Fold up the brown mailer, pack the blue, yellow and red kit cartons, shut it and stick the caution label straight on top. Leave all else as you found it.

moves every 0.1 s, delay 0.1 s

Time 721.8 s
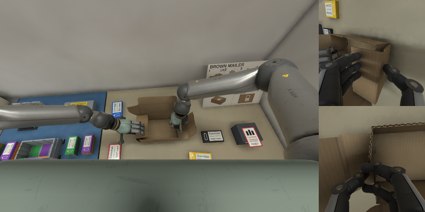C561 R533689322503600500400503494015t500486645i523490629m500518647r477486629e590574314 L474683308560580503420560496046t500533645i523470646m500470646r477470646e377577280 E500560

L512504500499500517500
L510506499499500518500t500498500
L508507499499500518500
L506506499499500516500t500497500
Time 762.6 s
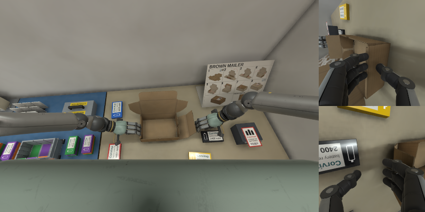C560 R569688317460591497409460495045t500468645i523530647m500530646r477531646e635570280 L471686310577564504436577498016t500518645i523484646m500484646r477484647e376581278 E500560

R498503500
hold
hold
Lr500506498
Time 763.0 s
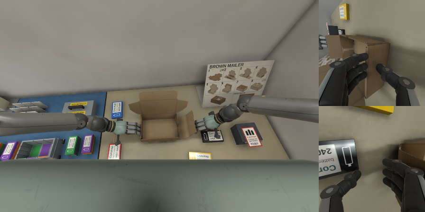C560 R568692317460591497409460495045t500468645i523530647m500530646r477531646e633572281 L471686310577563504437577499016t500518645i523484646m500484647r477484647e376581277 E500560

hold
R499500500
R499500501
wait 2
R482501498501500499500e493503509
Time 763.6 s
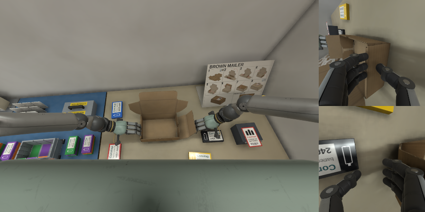C560 R568692317460591497409460495045t500468645i523530647m500530646r477531646e633572281 L471686310577563504437577499016t500518645i523484646m500484647r477484647e376581277 E500560

R467502496e488507514 L497513497
R471501497500500504500e493507507
R483498498499500512500e501505496
R490495499499500517500
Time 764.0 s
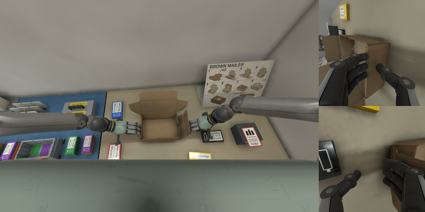C560 R558692316456590497410456495045t500468645i523530647m500530646r477530646e631574284 L472686309577563504437577499016t500518645i523484646m500484647r477484647e376581277 E500560

R490492499499500518500r500500501
R483484499499500513500
R475477499500500508500 L497513497
R469483498500500505500 Li500516495
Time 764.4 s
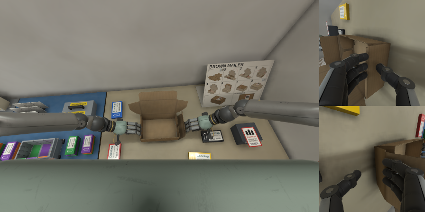C560 R550687316437578496422437495045t500468645i523530646m500530646r477530647e632576281 L471686310577564504436577499016t500518645i523484646m500484647r477484646e376581278 E500560

R466494497r500501500
R465500497500500497500
R467502498501500492500r500502500e482505522
R475504498501500486500r500504501
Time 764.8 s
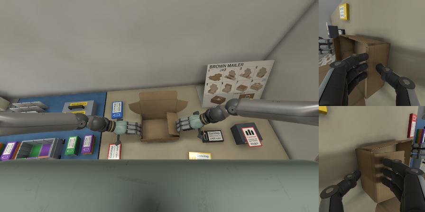C560 R534684315439579497421439495045t500468645i523530646m500530646r477529646e627578287 L471686310577564504436577499016t500518645i523484646m500484647r477484646e376581278 E500560

R486506499501500482500r500504501
R493506499501500480500
R495506499501500480500r500501500
R495508500501500480500r500499500 Li500515496
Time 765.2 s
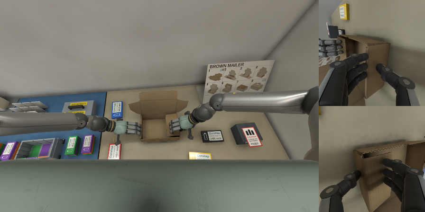C560 R531686314460591498409460495045t500468645i523531646m500531646r477532647e620578294 L472686310577563504437577499016t500518645i523484646m500484647r477484646e376581278 E500560

R495510500501500480500
R495514500501500480500
R495515500501500482500m500500501
R497510500501500488500
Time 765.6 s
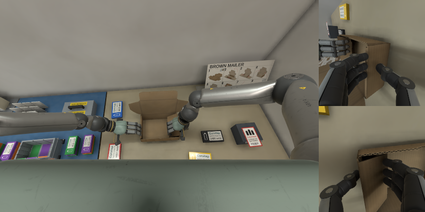C560 R529691314487599499401487494046t500467645i523531646m500531646r477531647e604580306 L472686310577563504437577499016t500518645i523484647m500484647r477484647e376581277 E500560

hold
Rt500501500m500499500r500499500 Li500516495
Rt500504499i500498500m500497499r500497499
Rt500506499i500497500
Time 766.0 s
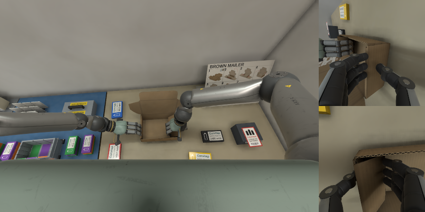C560 R529692314494600500400494494047t500466645i523531646m500531647r477531647e596581309 L472686310577563504437577499016t500518645i523484647m500484647r477484647e376581277 E500560

hold
Rr500498500
Rm500498500
R500501500t500507499i500497499m500497500r500498500
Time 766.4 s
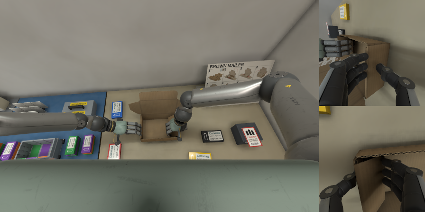C560 R529692314494600500400494494044t500467644i523529647m500529646r477529646e596581309 L472686310577563504437577499016t500518645i523484647m500484647r477484647e376581277 E500560

R500503500500500498500t500514497i500493499m500493499r500494499 Lm500510497
R500504500499500497500t500522494i500489498m500490498r500490498
R500505500499500497500i500490498m500490498r500490498
R499505499500500498500t500521494i500490498m500490498r500490498
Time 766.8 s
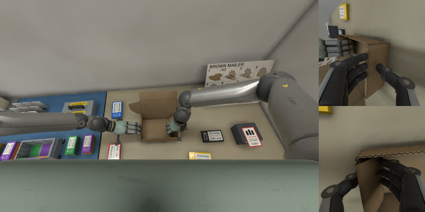C560 R530694314499600499400499495030t500475643i523522645m500522645r477522645e593582310 L471686310577563504437577499016t500518645i523484646m500484646r477484646e376581277 E500560

R498504499501500499500t500519494i500492498m500491498r500492498 Lm500509497
R497504499501499500500t500518495i500493499r500493499 Li500515495r500506499
R498505499502499500500e497500501
R499505499503500500500i500494498
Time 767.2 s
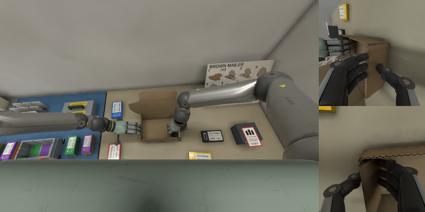C560 R531694315501600501400501494022t500479642i523518645m500518645r477518645e592582311 L471686310577564504436577499016t500518645i523484646m500484646r477484646e376581278 E500560

R500505499504500501500
R501506499504500501500t500514496i500493498m500494498r500494498
R502506500504500501500 Lm500509498
R503506500504500501500t500514496i500491498m500491498r500492498
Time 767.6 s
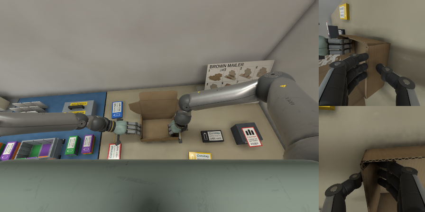C560 R532695315501600507400501494019t500482642i523518645m500518645r477518645e593582310 L472686310577563504437577499016t500518645i523484646m500484646r477484647e376581278 E500560

R503506500504500501500i500490498m500491498r500491498
R503505500503500501500m500490498 Lm500509498
R503505500502500501500
Rt500512496i500490497m500490497r500491497
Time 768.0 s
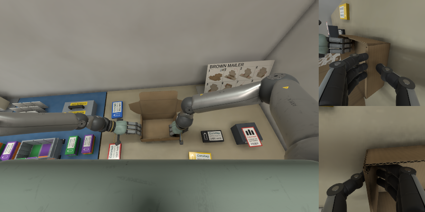C560 R533696315499599511400500494013t500485641i523516645m500516645r477515645e596582309 L472686310577563504437577499016t500518645i523484646m500484646r477484647e376581278 E500560

R502505501501500500500 Li500515496
R502506501 Lr500506498
hold
hold
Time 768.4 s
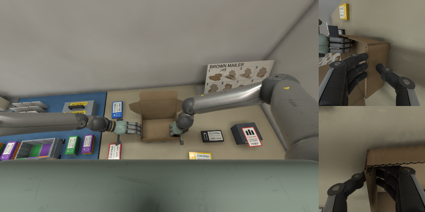C560 R534696315499599512400500494010t500487641i523514644m500514645r477514645e597583309 L472686310577563504437577499017t500518645i523484647m500484647r477484647e376581278 E500560

R501505501
Rt500511497i500491498m500491497r500492497
hold
Lr500507498
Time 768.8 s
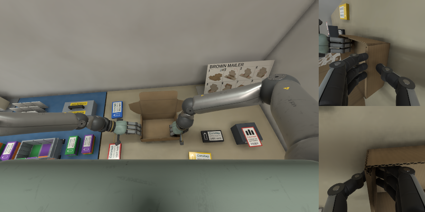C560 R534696315499599512400500494009t500487641i523513644m500513645r477513645e597583309 L472686310577563504437577499017t500518645i523484647m500484647r477484647e376581278 E500560

hold
R501504501
R501502501500500499500 Lm500510498
R501500501499500498500
R501499502i500491498m500490497r500491497 Li500516495
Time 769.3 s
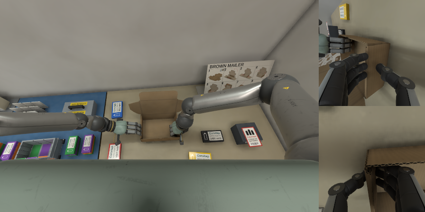C560 R534696315500599511400500494009t500487641i523513645m500513645r477513645e596583309 L472686310577563504437577499017t500518645i523484647m500483647r477484646e376581278 E500560

R501499502500500499500
R501499502500501499500t500512496i500490497m500489496r500490497
R501499502
Lm500510497
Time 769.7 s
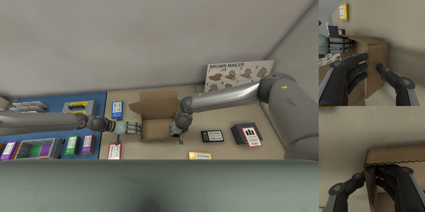C560 R534695315501600510400502495009t500486642i523513645m500513646r477513646e595583309 L472686310577563504437577499017t500518645i523484647m500483647r477484646e376581278 E500560

Rt500514495i500489496m500489495r500490496
hold
Lm500510497
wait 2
R503500501500499506500 Lm500510497
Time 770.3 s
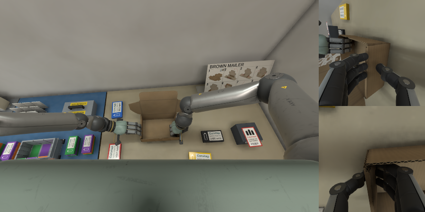C560 R534695315501599510400502495008t500487643i523513645m500513646r477513646e595583309 L472686310577563504437577499016t500518645i523484646m500484647r477484646e376581278 E500560

R504500501499498512500
R504500501499498513500 Lr500507499
R504499501500499512500i500488495m500488495r500489495
R503499501500499510500
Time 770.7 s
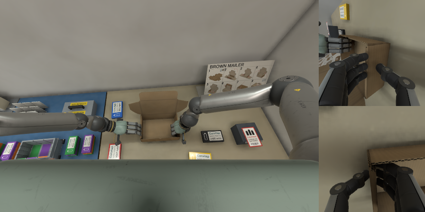C560 R534696315488599509401489493007t500488642i523513646m500513646r477513646e604582305 L472686310577563504437577499016t500518645i523484646m500484646r477484646e376581277 E500560

R503499501500499508500t500511497r500488495
R503499501500499505500
R502499501500500503500 Lr500507498
Rt500509497i500486494m500486494r500487494
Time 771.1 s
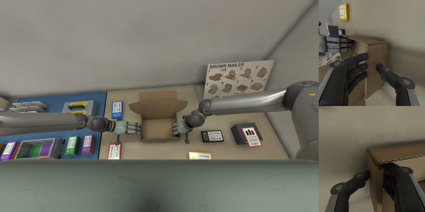C560 R535695315477597508403478491006t500490642i523514646m500513646r477513646e612581300 L472686310577563504437577499016t500518645i523484646m500484646r477484647e376581277 E500560

hold
Lm500510498
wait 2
R501500501500500498500t500506498i500487494m500488494r500488494 L499501499
R500500501501500495500t500504499i500488495m500489495r500489495e489498509 L501489501499499504500
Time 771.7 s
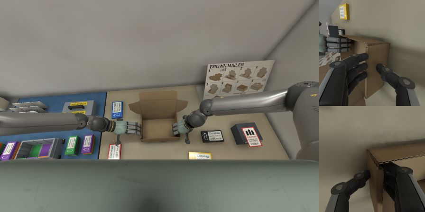C560 R535695315476597508403477492006t500490642i523514646m500513646r477513646e612581300 L472686310577563504437577499016t500518645i523484646m500484647r477484647e376581277 E500560

R499500500501501494500t500502500i500489495r500490496 L504475506498499505500
R499499499501501494500m500490496 L508465510497499506500i500506498m500500499r500498500
R499500499501501495500i500491495m500491496r500492496 L526473514i500491503m500493501r500495501
R500500499500500497500i500492497m500493497r500493497 L545486518i500487504m500492502r500494501e524504532
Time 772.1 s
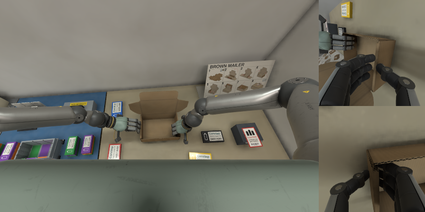C561 R535695314485598509401485492007t500487643i523512646m500512646r477512646e608581302 L473676311573569503432573495007t500518645i523498642m500493645r477490645e375575277 E500560

Ri500494497r500494497 L558493521i500488503m500493502r500496501
R501501500500500500500 L563496522i500493502
L561502519500500499500
Rm500494498r500495498 L557506518500500498500e545519528
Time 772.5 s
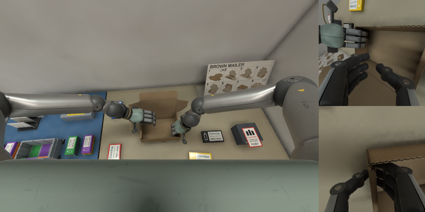C561 R534695314488599509401488493008t500486644i523512645m500512646r477512646e605581304 L496672321572569503431572495015t500518645i523486646m500485646r477484646e387579291 E500560

Ri500494498 L551511515501500496500e543520521
L545515512501500495500e539522513
L534517506501499495500e530522505
L525515502501499495500
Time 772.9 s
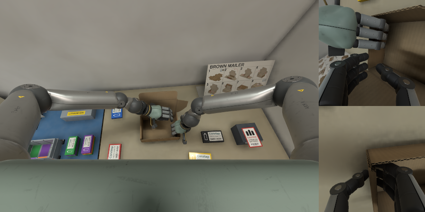C561 R534695314488599509401488493008t500486644i523512645m500512646r477512646e605581304 L519677328576565503435576495016t500518645i523485647m500484647r477484646e406588301 E500560

L513509500
hold
hold
hold
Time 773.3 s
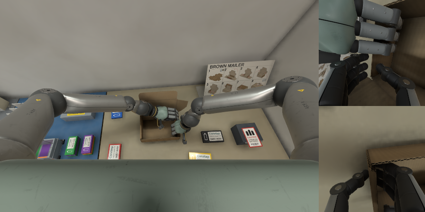C561 R534695314488599509401488493008t500486644i523512645m500512646r477512646e605581304 L526681329578562504438578495016t500518645i523485647m500484647r477484646e412593301 E500560

hold
L500500499
L500500498
L499499498
L499499498
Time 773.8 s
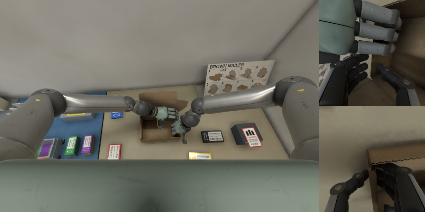C561 R534695314488599509401488493008t500486644i523512645m500512646r477512646e605581304 L526682329578562504438578495016t500518645i523485647m500484647r477484646e412594301 E500560

hold
hold
L500502501501499499500
L499505503501498499500
L499508502501498499500
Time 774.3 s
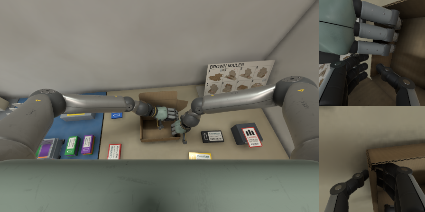C561 R534695314488599509401488493008t500486644i523512645m500512646r477512646e605581304 L526682329579562504438579495016t500518645i523485647m500484647r477484646e411594301 E500560

L500509501
L501506499
hold
L500501499
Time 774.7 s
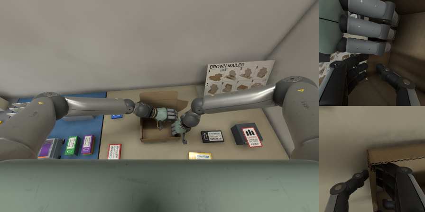C561 R534695314488599509401488493008t500486644i523511645m500511646r477512646e605581304 L526685330579561506439579495016t500518645i523484647m500484647r477484646e412596300 E500560

Rt500507498i500493497m500493497r500493497
L500500499m500501500
L500497499
L500494499
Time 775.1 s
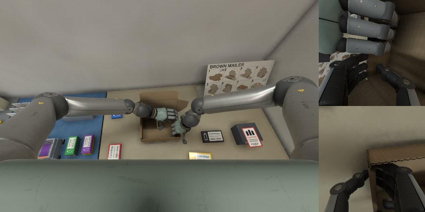C561 R534695314488599509401488493007t500487644i523511645m500511646r477511645e605581304 L526685330579561506439579495016t500518645i523484647m500484647r477484646e412596300 E500560

L502494499
L502497499
L502500499
L501501500
